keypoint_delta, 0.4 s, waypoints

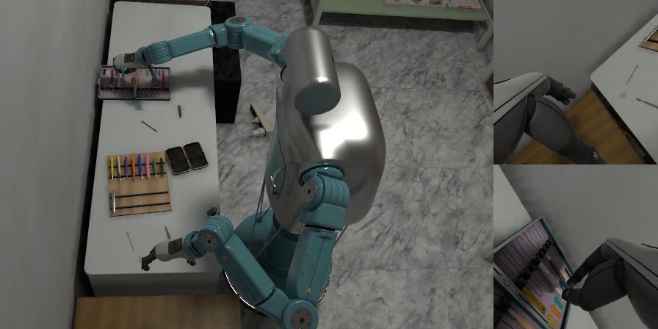R -274 1373 1327, -19 90 41, -98 -17 -7, 0, tips 15 36 124, 16 55 125, 7 44 71. L -41 1264 550, 0 100 0, 100 0 9, 96, tips 15 12 123, 21 -106 124, 4 -106 125. Base. Camera 1598, 10 82 57, 99 -13 0

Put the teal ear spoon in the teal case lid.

R500521499504500500495498500t500501500i500499500m500500500 L500500500 B500500500
